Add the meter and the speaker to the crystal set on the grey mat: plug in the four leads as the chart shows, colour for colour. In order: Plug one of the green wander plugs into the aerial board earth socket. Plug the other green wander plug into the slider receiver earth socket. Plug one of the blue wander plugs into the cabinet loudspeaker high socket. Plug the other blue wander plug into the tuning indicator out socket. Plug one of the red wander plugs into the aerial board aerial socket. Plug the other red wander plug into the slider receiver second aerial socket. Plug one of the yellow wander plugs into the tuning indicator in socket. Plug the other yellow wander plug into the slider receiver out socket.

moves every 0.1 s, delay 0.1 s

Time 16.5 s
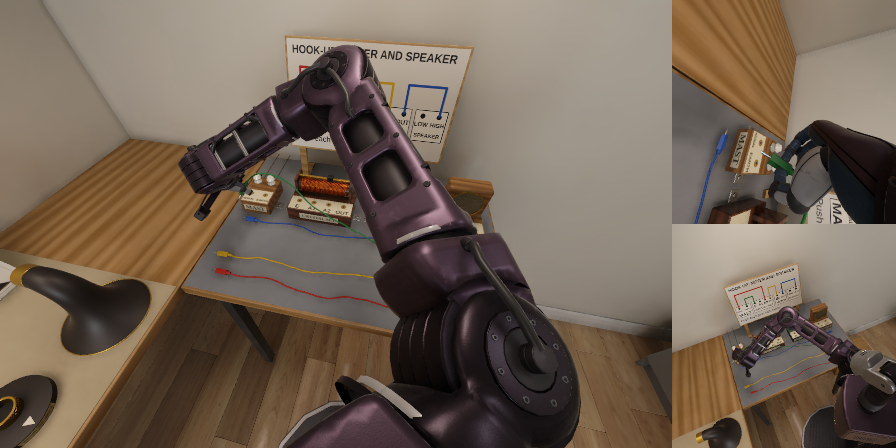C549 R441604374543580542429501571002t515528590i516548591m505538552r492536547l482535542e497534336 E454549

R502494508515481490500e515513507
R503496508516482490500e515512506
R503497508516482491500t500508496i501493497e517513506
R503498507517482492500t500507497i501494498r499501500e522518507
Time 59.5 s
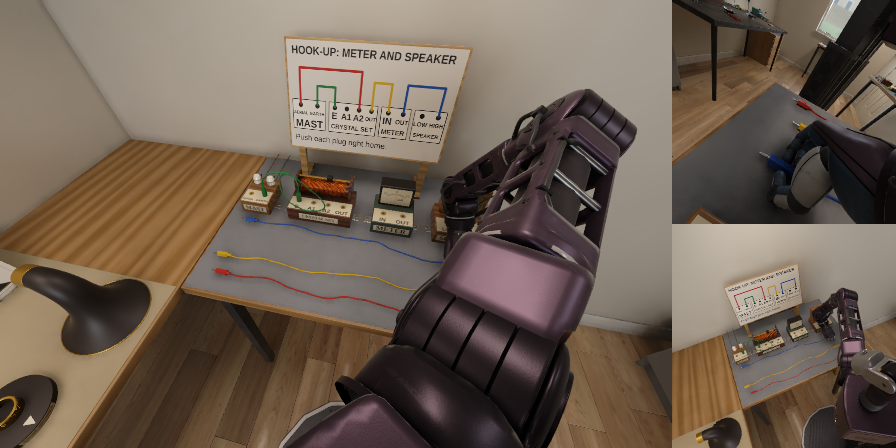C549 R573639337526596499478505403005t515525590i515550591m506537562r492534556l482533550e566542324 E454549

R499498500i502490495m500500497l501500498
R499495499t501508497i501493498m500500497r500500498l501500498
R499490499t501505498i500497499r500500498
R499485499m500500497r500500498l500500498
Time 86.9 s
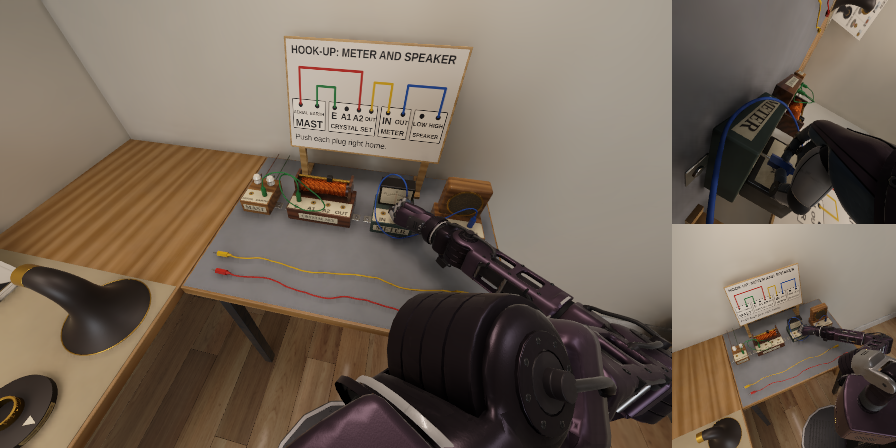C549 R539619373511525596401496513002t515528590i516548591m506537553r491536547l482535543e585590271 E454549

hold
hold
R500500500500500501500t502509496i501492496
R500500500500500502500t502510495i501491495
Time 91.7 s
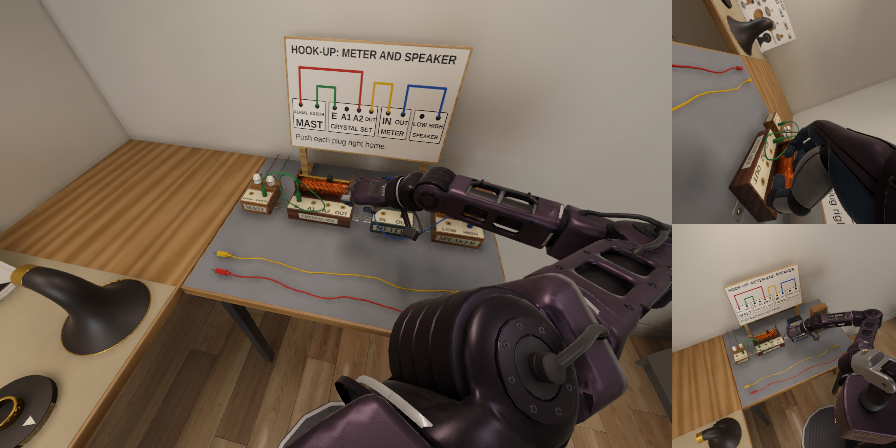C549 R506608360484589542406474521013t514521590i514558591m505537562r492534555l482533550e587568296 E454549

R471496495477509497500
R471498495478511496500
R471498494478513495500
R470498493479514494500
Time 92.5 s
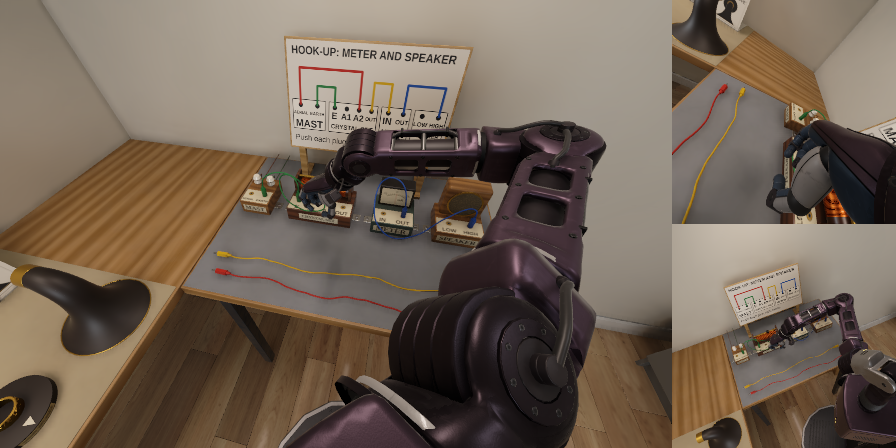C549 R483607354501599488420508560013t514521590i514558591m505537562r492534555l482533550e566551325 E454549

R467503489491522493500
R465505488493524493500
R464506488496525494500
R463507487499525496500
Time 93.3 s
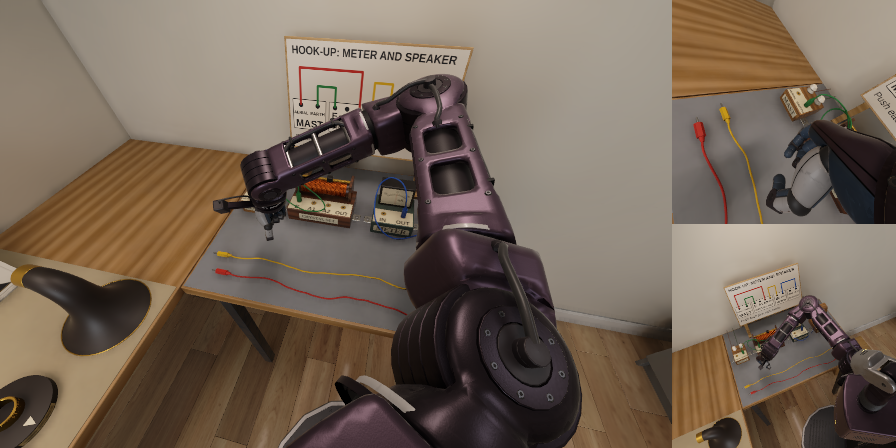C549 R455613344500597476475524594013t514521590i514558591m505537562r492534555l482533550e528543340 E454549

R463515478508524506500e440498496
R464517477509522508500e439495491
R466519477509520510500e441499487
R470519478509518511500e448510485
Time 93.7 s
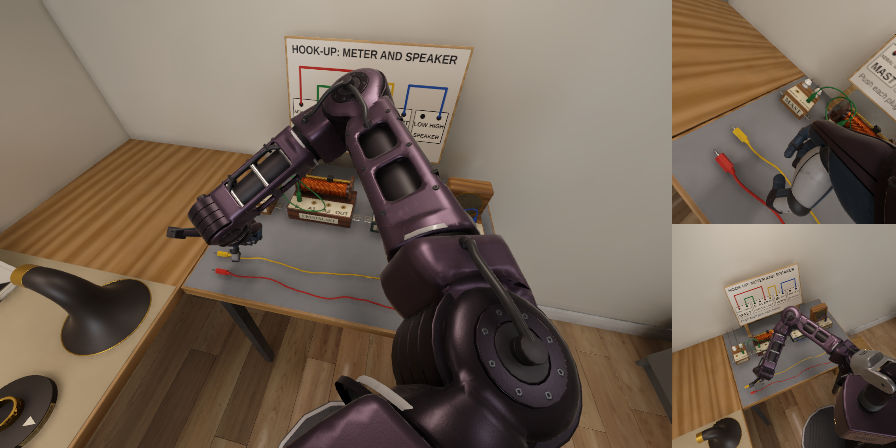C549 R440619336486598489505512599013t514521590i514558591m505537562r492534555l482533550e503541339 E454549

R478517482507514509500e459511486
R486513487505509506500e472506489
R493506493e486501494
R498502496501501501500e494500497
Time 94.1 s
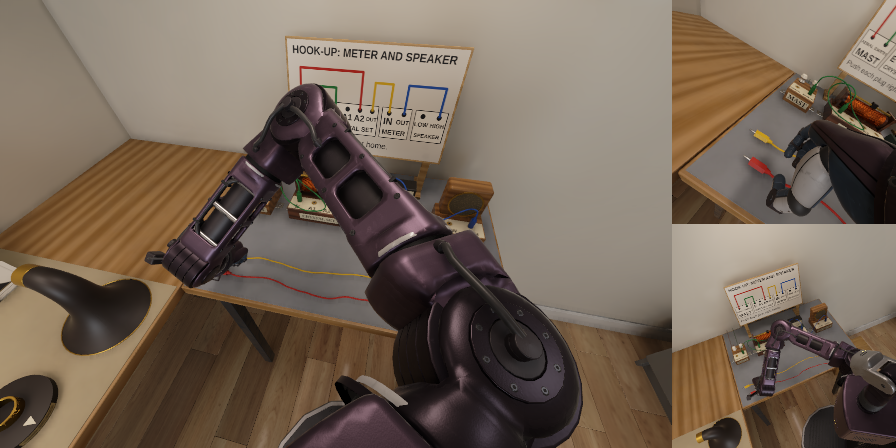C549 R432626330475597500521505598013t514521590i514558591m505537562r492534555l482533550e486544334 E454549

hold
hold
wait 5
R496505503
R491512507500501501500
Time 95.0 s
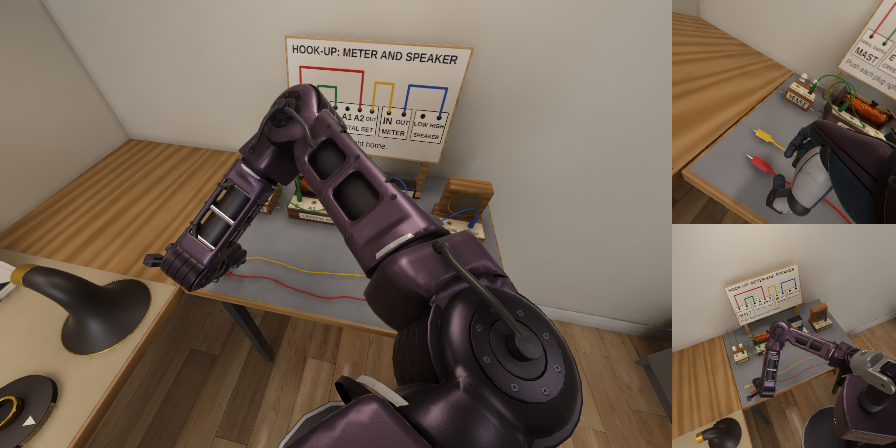C549 R431626330474597501521505598013t514521590i514558591m505537562r492534555l482533550e484544333 E454549

R489517509
R491518507
R495518504
R498517501
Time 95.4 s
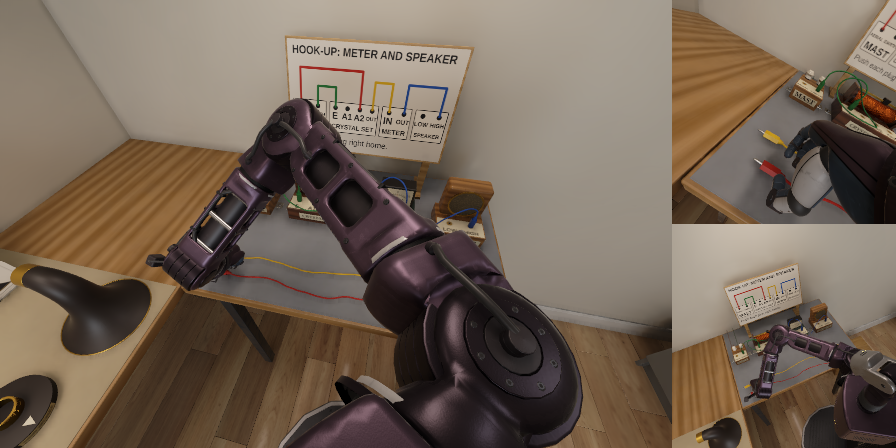C549 R428632333474596501522505597013t514521590i514558591m505537562r492534555l482533550e483549332 E454549

R499513499
R500510499
R500506499
R500503499
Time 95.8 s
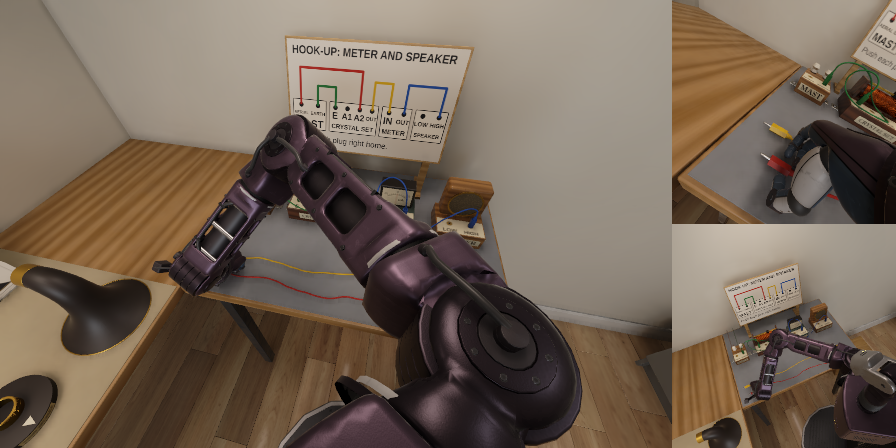C549 R427638334474596501522505597013t514521590i514558591m505537562r492534555l482533550e481554331 E454549

R500501499i500500501
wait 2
Rt501505500i500496501
hold
Ri501496501
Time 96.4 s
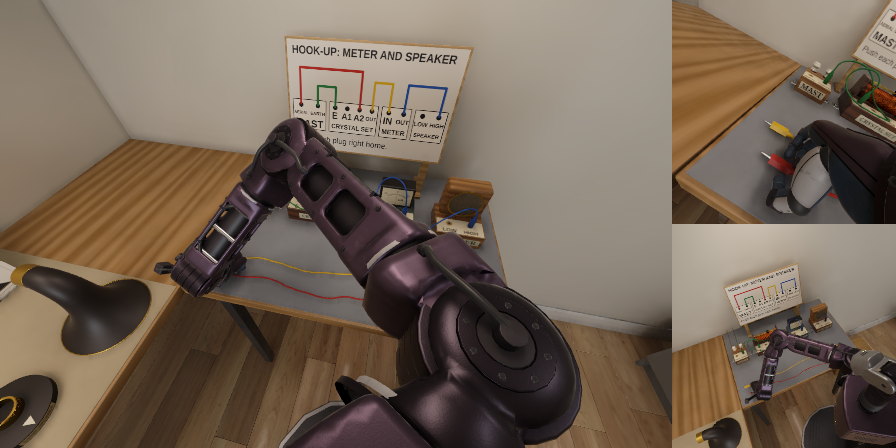C549 R427638334473596501522505597012t514522590i514557591m505537562r492534555l482533550e481554332 E454549

Ri500496500
Rt500501500i500496500
Rt500497500i500496500
Rt500496500i501496501
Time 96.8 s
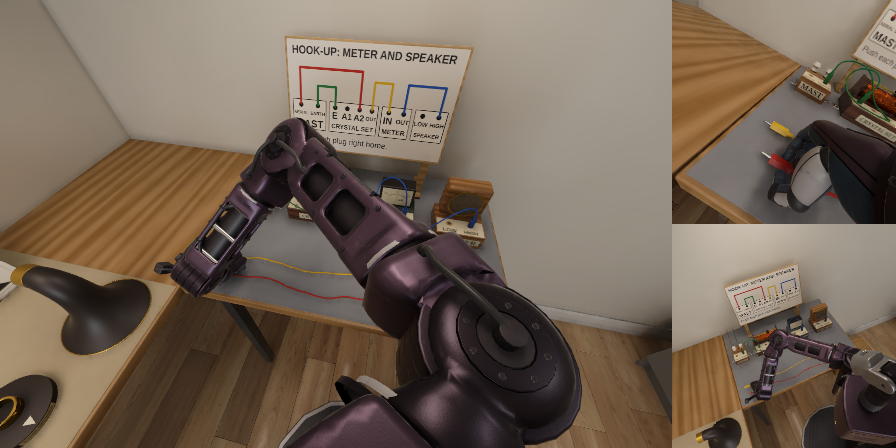C549 R427638334473596501522505597005t515526590i515552591m505537562r492534555l482533550e481554332 E454549

Ri501496501
Ri500496500
Ri500496500
Ri500496500
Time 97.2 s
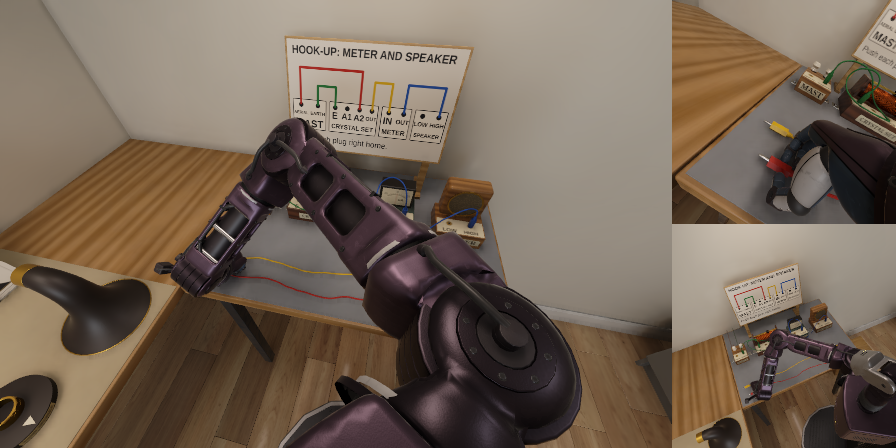C549 R427638334473596501522505597007t514523590i516548591m505537562r492534555l482533550e481554332 E454549

Rt500503499i500499499
Rt501509497i501495497m500500498r500500498l500500499
Rt501513495i502491494m500500497l501500498
R500498499t501510496i502491495r500500498e498496499
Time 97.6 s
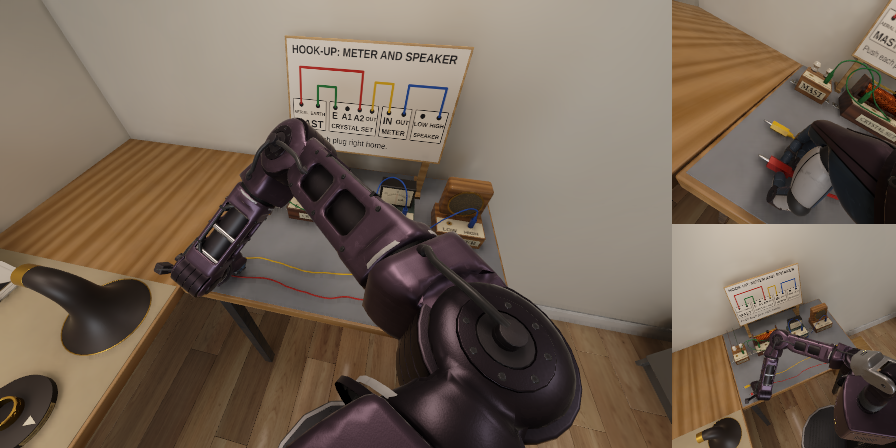C549 R427639334473596501522505597004t515524590i516546590m505537562r492534555l482533550e481554332 E454549

R500495499t500505498i501495498m500500497r500500498l501501498
R500490499t500503499i500497499r500500498l501500498
R500485499m500500497r500500498l500500498
R500483499i501496498r500500498l500500498
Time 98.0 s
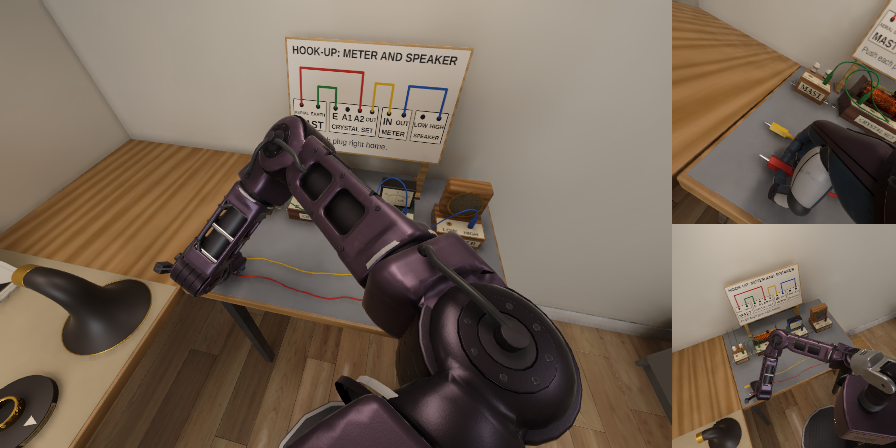C549 R427637334473596501522505597003t514526591i516546591m505537558r492534552l483533547e482551332 E454549

R500486499m500500497r500500498l500500498
R500491499
R500495499m500500498r500501498l500501498
hold
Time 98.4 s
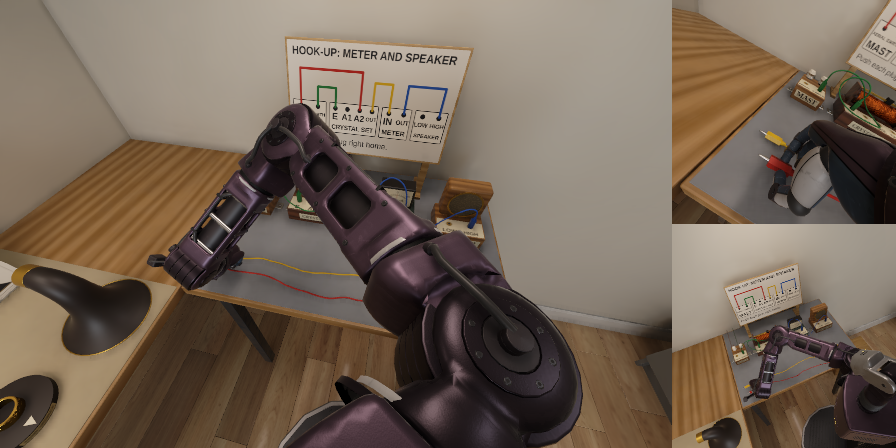C549 R427632334473596501522505597003t514526591i516546591m505537555r492534550l482533545e483549332 E454549

Rm500501498r500501498
hold
R500497499500499499500
R499486503499495495500
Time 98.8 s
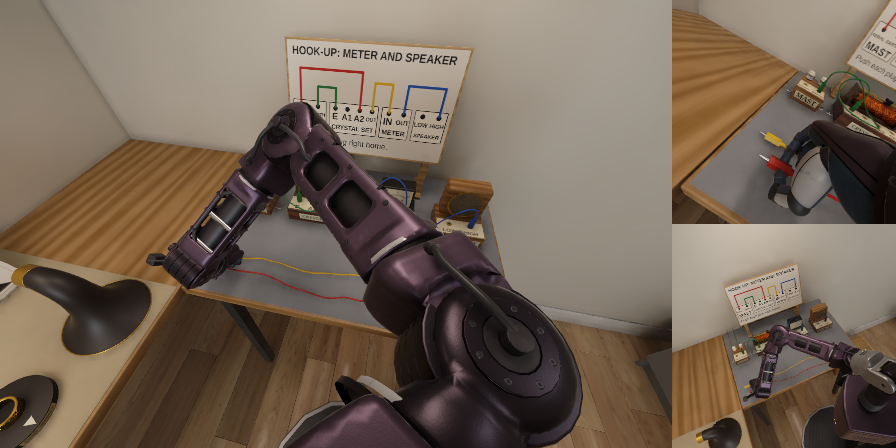C549 R427631334474597501522505597003t514526591i516546591m505538553r492535547l482534543e483549332 E454549

R499473508499491490500e504475500
R498464512499487485500e503468498
R498462515499484482500e503470497
R498464518500482481500e502474496
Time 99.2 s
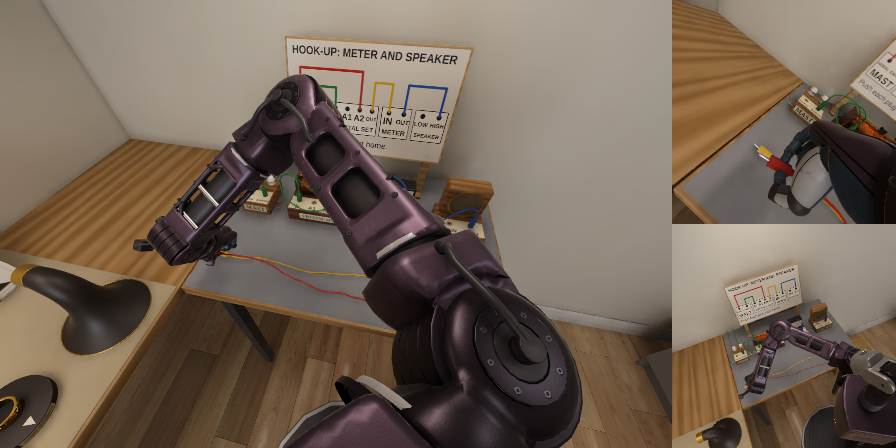C549 R427621338489599497509504599003t514526591i516546591m505538553r492535547l482534543e484541332 E454549

R499467521501482481500e500478495
R498471522503482480500
R498474523504483480500t501505497i501495498r499501499l500501499
R498479524505483481500t501506496i501493496
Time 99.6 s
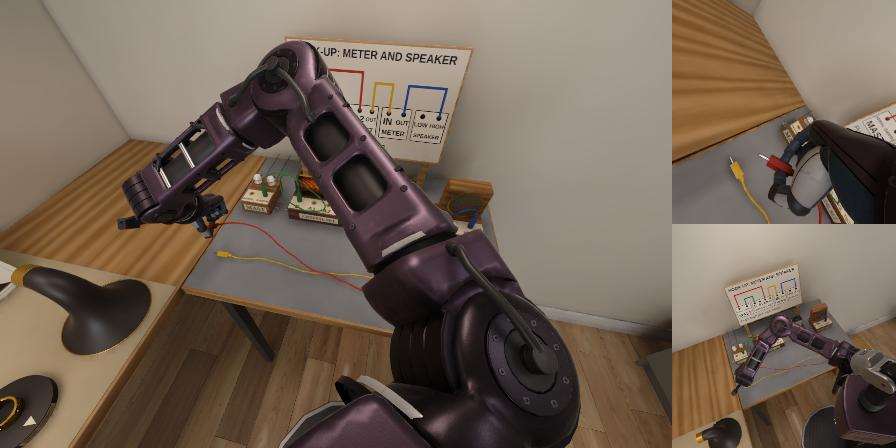C549 R427608347516599499485503599003t514526591i516546591m505538553r492535547l482534543e484532330 E454549

R499480525506482481500t501508496i501492496
R500483525507482481500t501509495i501491495
R500486525508483482500t501510495i502490495
R499489525509483482500t501511494i501490494
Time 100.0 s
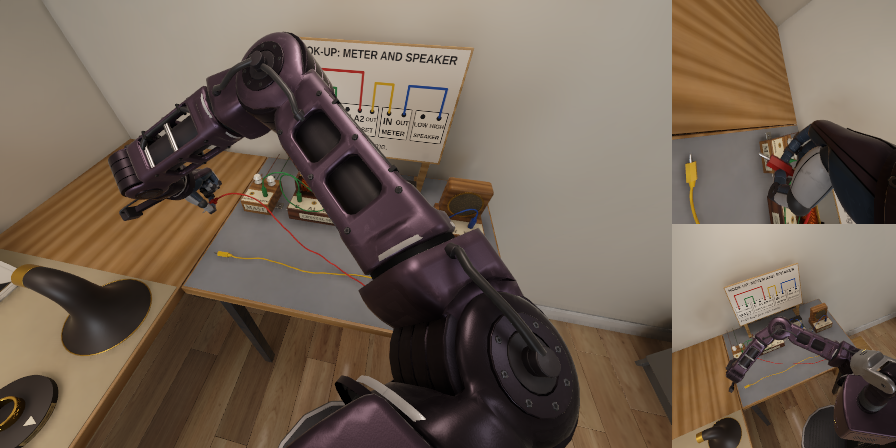C549 R428601358540591514463502593003t515526590i517546591m505538552r491536547l482535542e481529328 E454549

R499491525511483483500t502513493i502487493
R500494525512483484500i502487493e492501495
R501496524512483484500e493501495
R501498523513483485500e496505499
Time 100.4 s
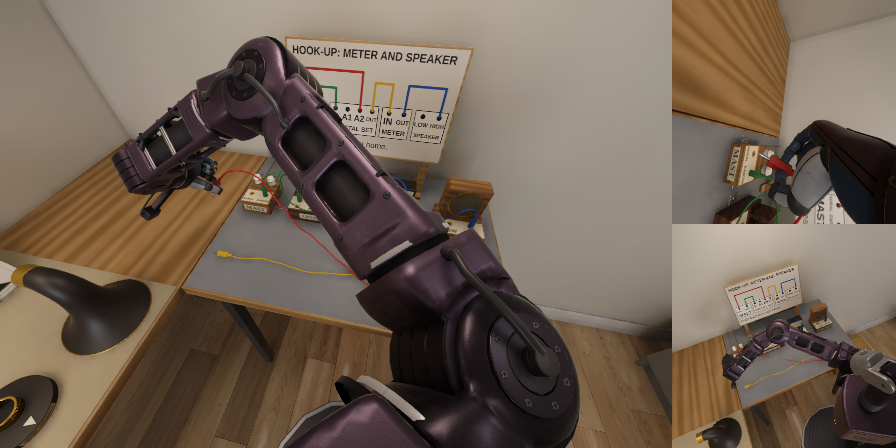C549 R428597369554576537442501582002t515527590i516545591m505538552r491536547l482535542e478530326 E454549

R501501522514483485500e500512504
R501505520515483486500e506518509
R501508519516483487500e508523511
R502512517517483488500e510524511
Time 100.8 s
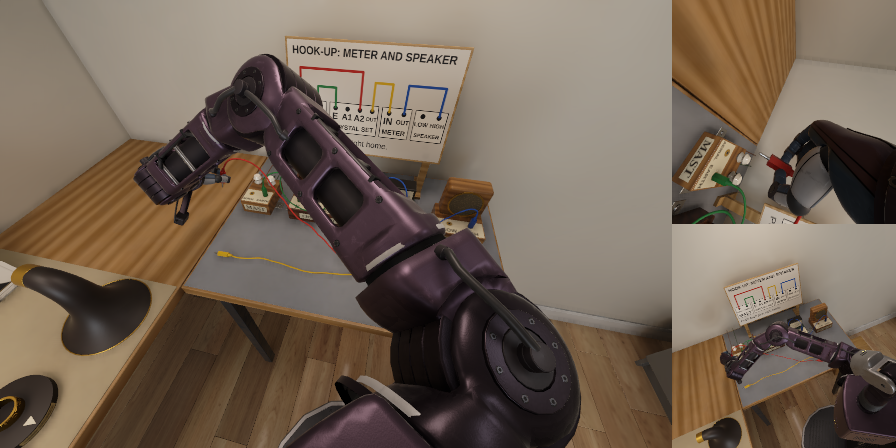C549 R428598379556555563425501566002t515527590i516545591m505538552r491536547l482535542e477534327 E454549

R502516515516483489500e509526510
R504520516515485491500e511529510
R506521518512488493500e512529509
R509519521508493496500e512526508
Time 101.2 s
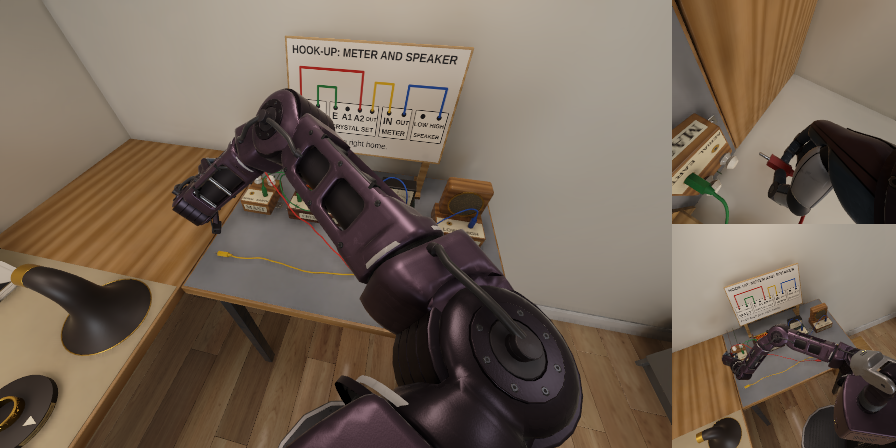C549 R429604387546532583413500549002t515527590i516545591m505538552r491536547l482535542e481544331 E454549

R510515521504496498500t501511495i503489494
R509510517t500510496i502490495e510516505
R507506511501499500500t500508496i502491495e509512504
R504502505t500506498i501493497e507508503
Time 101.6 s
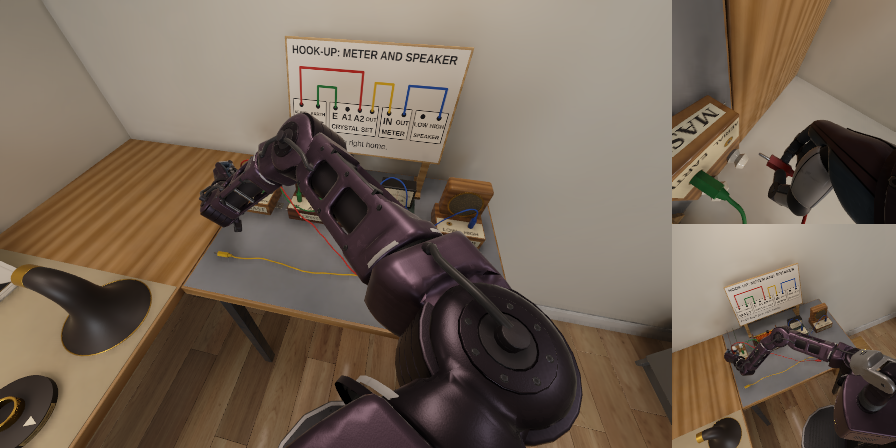C549 R433610395543526586410500544002t515526590i516546592m505538552r491536547l482535542e485553333 E454549

R501500501
hold
hold
hold
R501505498501500502500e502510501
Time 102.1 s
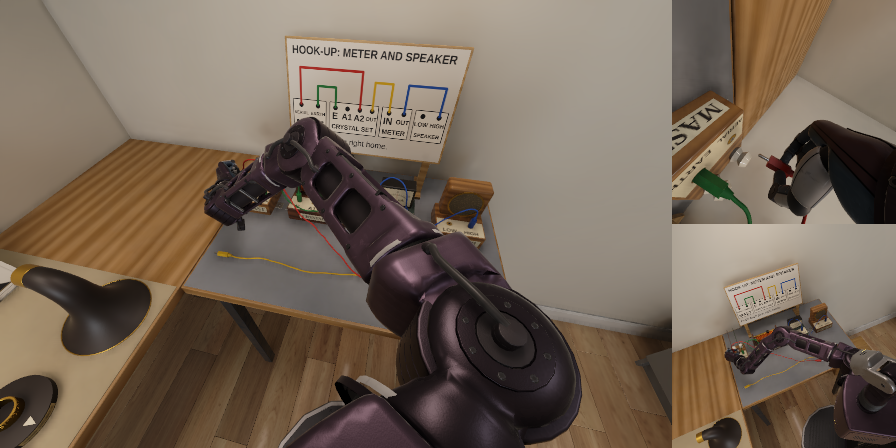C549 R433610396543526587410500544003t514526591i515546592m505538552r491536547l482535542e487555334 E454549

R501511498502500503500e503516500
R502516498e506522500
R501515498501500501500e504521499
R501512498e503518499
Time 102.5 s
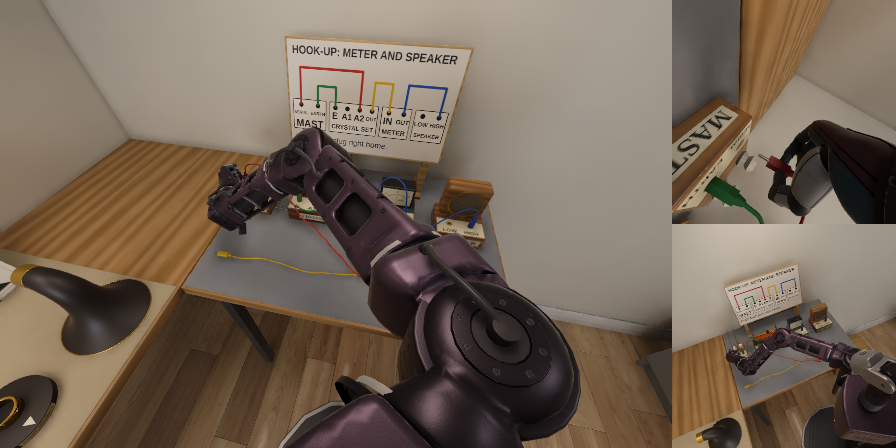C549 R433614396542526587410497544003t514526591i516546592m505538552r491536547l482535542e488560334 E454549

R500509499e501513498
R500507499e501509498
R500505499e501508499
R500504499
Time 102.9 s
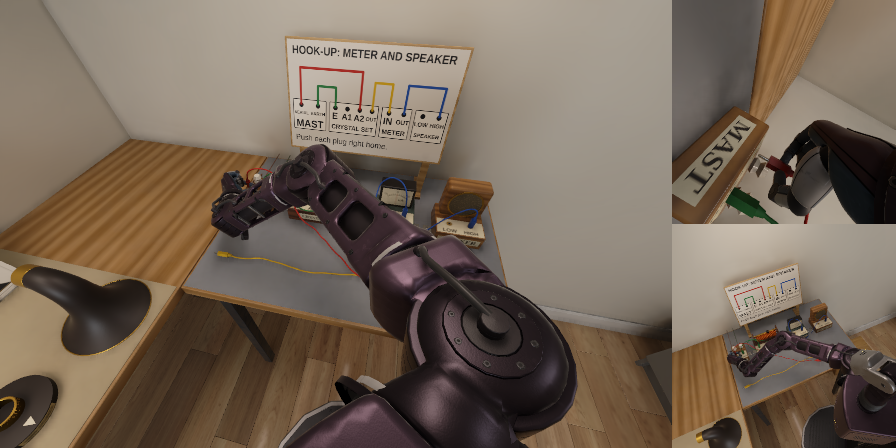C549 R434618396542526587410497544003t514526591i516546592m505538552r491536547l482535542e488566333 E454549

R500502499
hold
hold
hold
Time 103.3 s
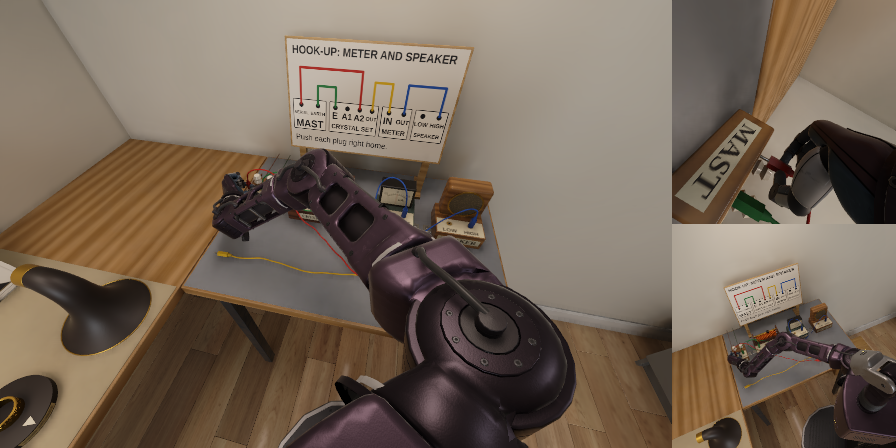C549 R434619396542526587410497544003t514526591i516546592m505538552r491536547l482535542e488567333 E454549

R501500498501500501500t502509496i502490494l500500501
R502500498501500502500t502511495i502489493
R502501498t502512494i503488492
R502503499500500501500t502515493i502487491
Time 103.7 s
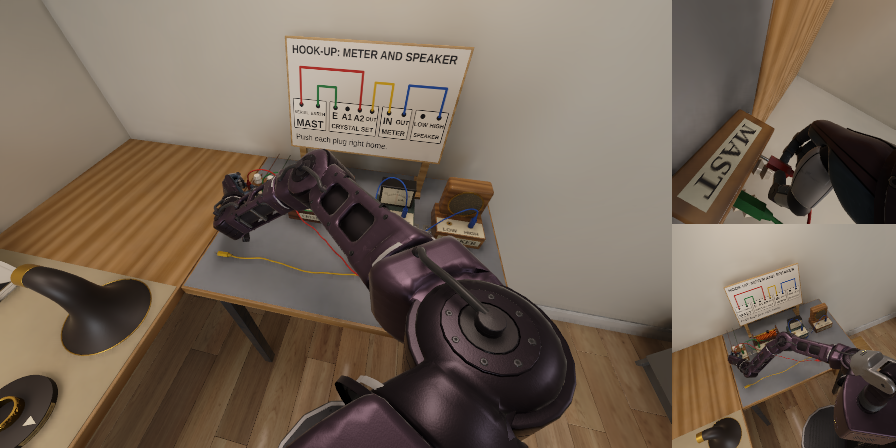C549 R434619396541526587410495544003t515526591i517545592m505538552r491536547l481535543e489567333 E454549

R501505499501500501500t502517492i503485490
R501505499t503519490i504483488
R500506498500500501500t503520488i504482486
R501505499500500501500t504522487i505480484
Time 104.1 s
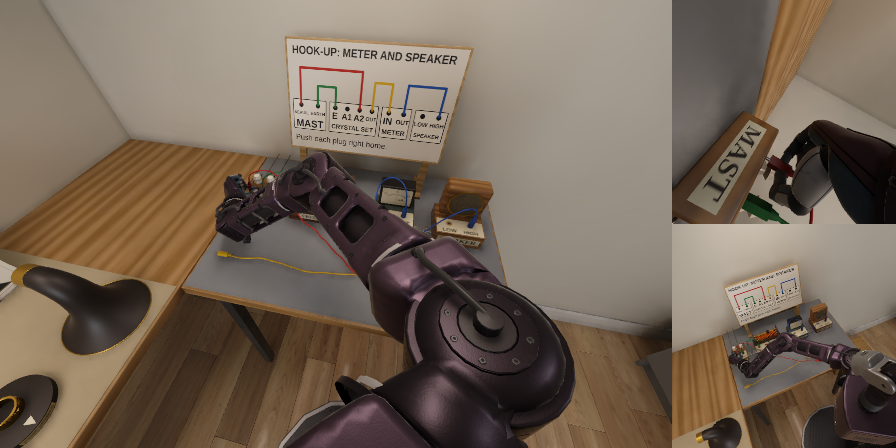C549 R434621396541526587411493544002t514527591i516545592m505538552r491536547l481535543e489569333 E454549

R501506499501500501500t504522486i505479483
R501507499501500501500t504522487
R501508499
R501509499500499501500
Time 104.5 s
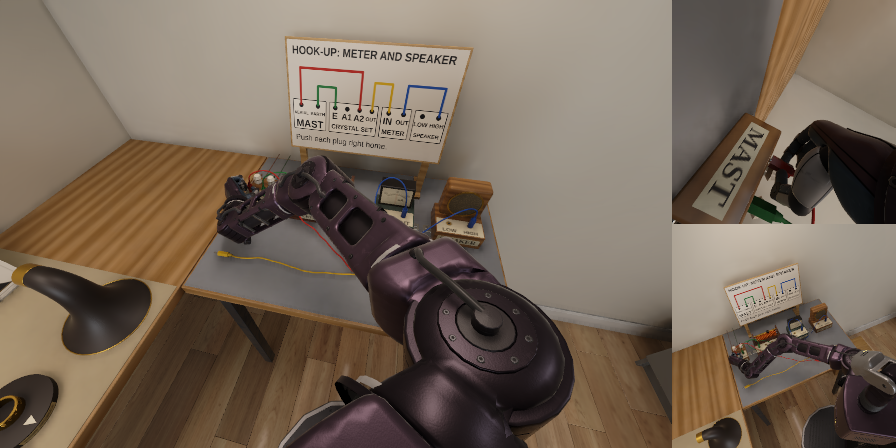C549 R434622396541525588411491544001t513528590i516545592m505538552r491536547l481535543e488570333 E454549

R501510499
R501510499
R501509499500500500500
hold
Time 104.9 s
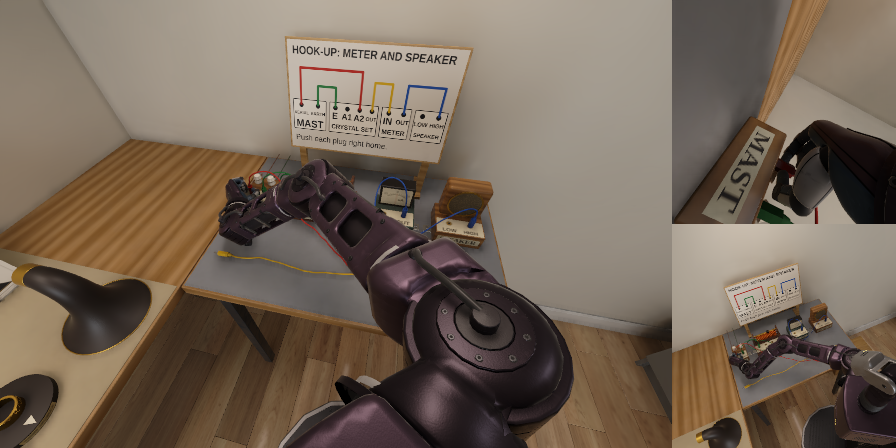C549 R434623396540526588411489544001t511528590i516545592m505538552r491536547l481535543e488571332 E454549

hold
R501504498t506516491i504483488
R501502498t502506498i501493497
R501500497t500499500i500501500
R500499496t500497500i500502500
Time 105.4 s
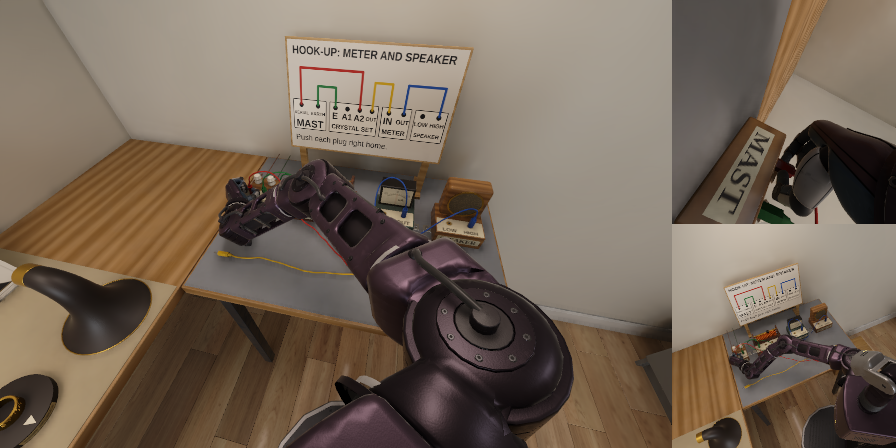C549 R434623396540526588411489544001t512528590i515546592m505538552r491536547l481535543e489571332 E454549

Rt500495500i500503499
Rt501490501i499511498m500499504r500499504l501498502
Rt502495500i499511498m500500505r500499503l500499502
Rt502499500i499507499m500500505r500498505l501499504
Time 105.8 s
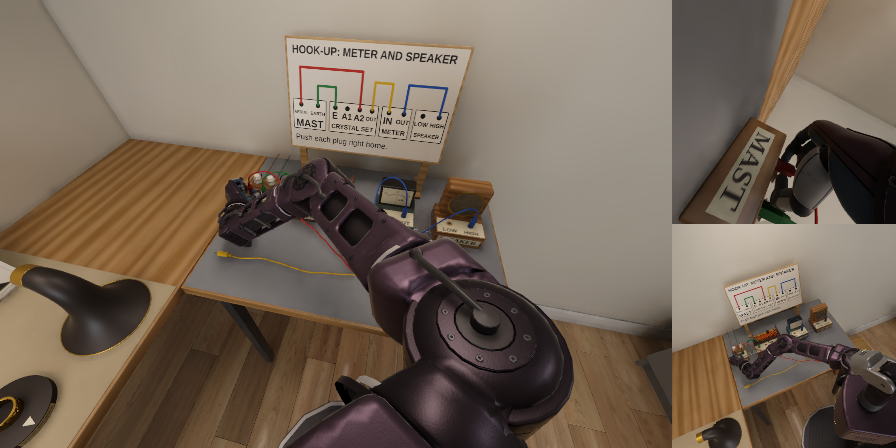C549 R434623395540526588411489544010t511522590i515552592m505537553r491536548l481535544e489571332 E454549

Rt502502500i500501501m500500505r500500503
R498497497i500499501m500500504r500500503
R496494492m500499504l500500501
R492490485i500499500r500500502l500500501
